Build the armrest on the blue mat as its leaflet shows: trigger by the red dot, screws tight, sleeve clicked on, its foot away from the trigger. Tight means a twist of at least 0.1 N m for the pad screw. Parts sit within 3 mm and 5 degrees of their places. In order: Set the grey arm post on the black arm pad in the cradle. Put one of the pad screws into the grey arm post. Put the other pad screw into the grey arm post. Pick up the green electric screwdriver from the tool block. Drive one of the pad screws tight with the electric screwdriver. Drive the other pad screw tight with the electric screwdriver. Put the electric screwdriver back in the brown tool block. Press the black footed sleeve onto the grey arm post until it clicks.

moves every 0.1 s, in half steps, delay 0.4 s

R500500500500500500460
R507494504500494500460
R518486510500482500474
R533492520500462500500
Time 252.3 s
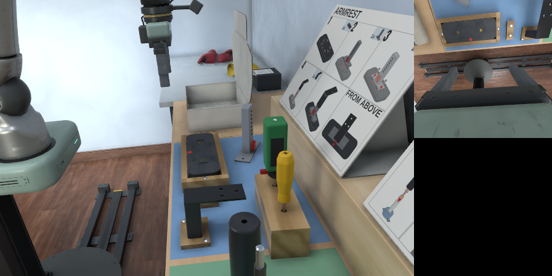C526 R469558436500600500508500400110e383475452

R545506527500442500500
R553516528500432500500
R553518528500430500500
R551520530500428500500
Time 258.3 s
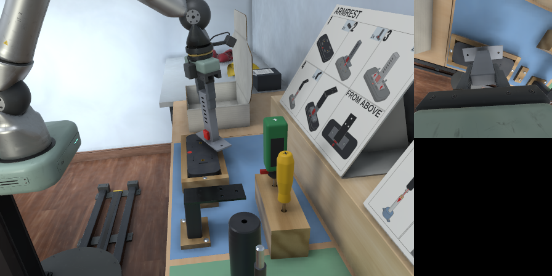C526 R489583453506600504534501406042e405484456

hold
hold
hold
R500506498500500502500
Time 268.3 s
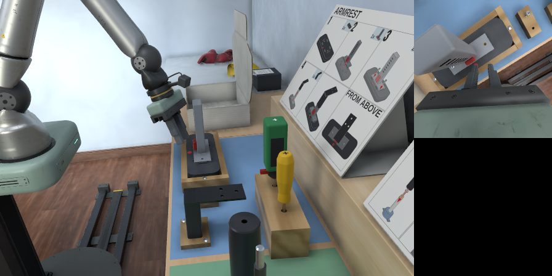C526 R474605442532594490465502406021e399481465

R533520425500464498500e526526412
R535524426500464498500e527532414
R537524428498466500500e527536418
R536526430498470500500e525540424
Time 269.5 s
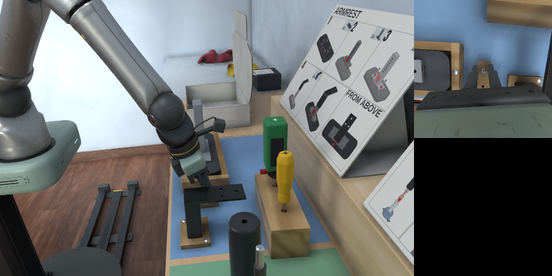C526 R491620405533594507521500402021e415498423

hold
R500500500500500500500
hold
R500496500
R498486500
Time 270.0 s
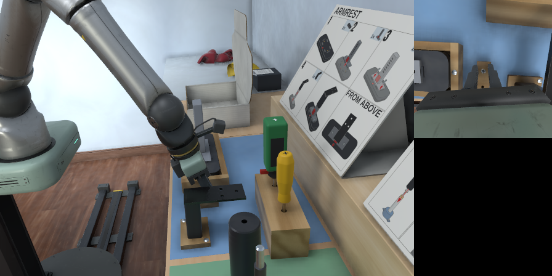C526 R491620404534594507521500402010e414498422

R500472502500498500500
R499460506500490500500
R498456516500480500500
R496464534500472500500
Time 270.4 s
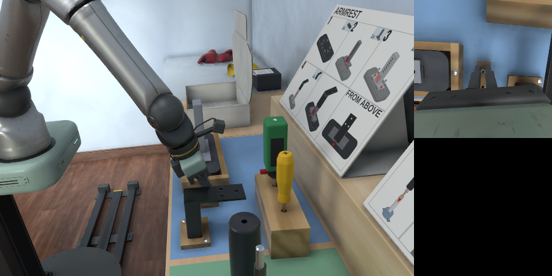C526 R491619405534594507521500402010e414497423

R493476550500468500500
R493484558500468500500
R492488562500466502500
R492490562500466500500
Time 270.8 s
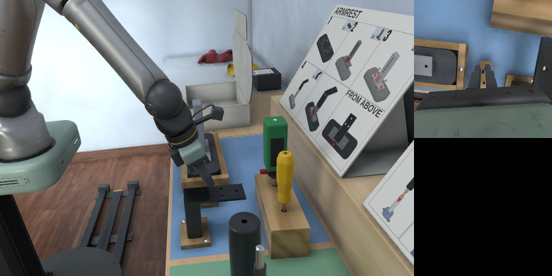C526 R490611407533594511531500405010e409493425

R493490560500466500500
R493490560500468500500
R492492562500468500500
R491496559502468500500
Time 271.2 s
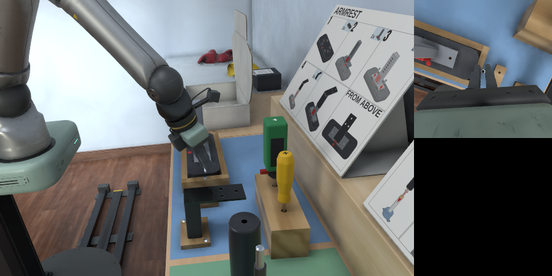C526 R489607420529594518555500416010e407491427

R493504550502474500500
R495518530500484500500
R497524512500492500500
R500516502
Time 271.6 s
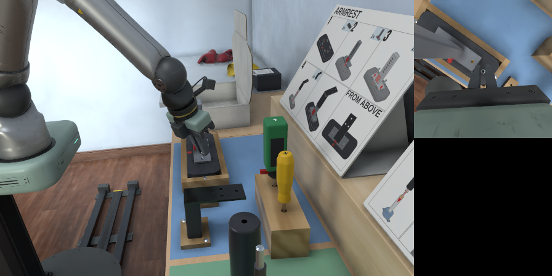C526 R487605434523594525574499433010e407490428

hold
hold
R500502498499500504500
R500506498501500506500
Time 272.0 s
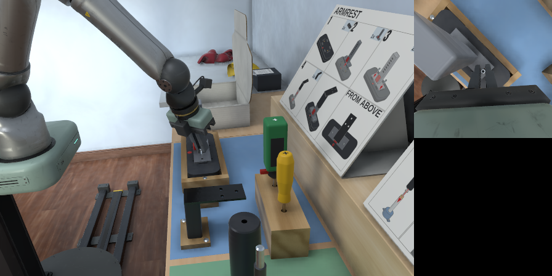C526 R486609440520594528581500442010e409491428

R500510498
R500512498
R500514500
R500516500
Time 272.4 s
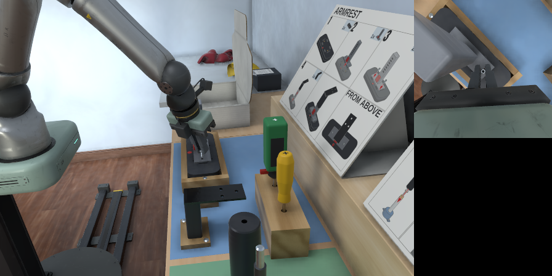C526 R486609439519594528581501442010e410492428

R500510500
R500504500
hold
hold
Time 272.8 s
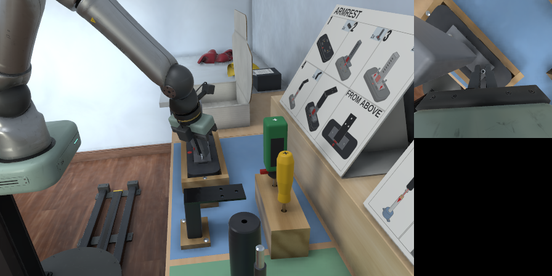C526 R486612439518594528581502442010e412494427

R500498500500500500510
hold
hold
hold
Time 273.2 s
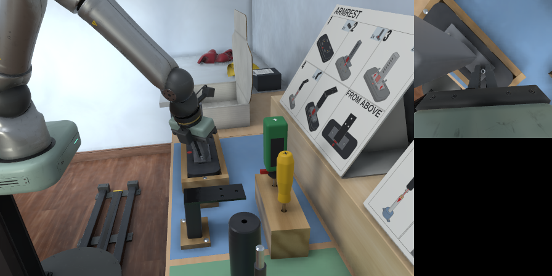C526 R486613439518594528581502442010e412494427

R500492498
R503474497500502500500
R512456484500508502540
R525442462498520502540
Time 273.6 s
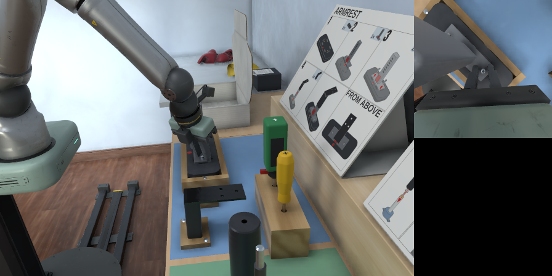C526 R486613439518594528581502442020e412494427

R534436448498528502540
R534434440498532502512
R530434437498534502500
R528430437498536502500
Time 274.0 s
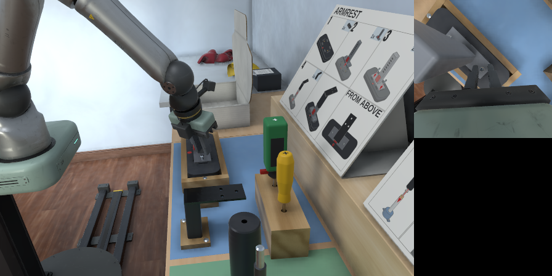C526 R488606436518595527578503438040e409491429

R526430438498536502500
R526432438500536500500
R528432437498536500500
R534434438498536502500
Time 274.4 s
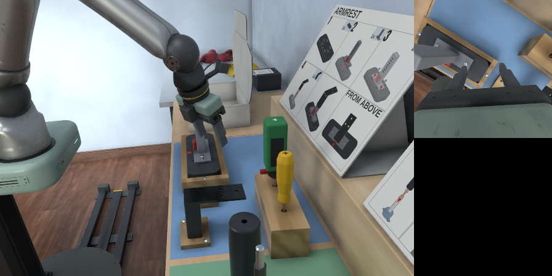C526 R495591423523595520560502420068e406488431

R548442443498534502500
R559450446498534502500
R570462452498534502500
R580476463498532502500
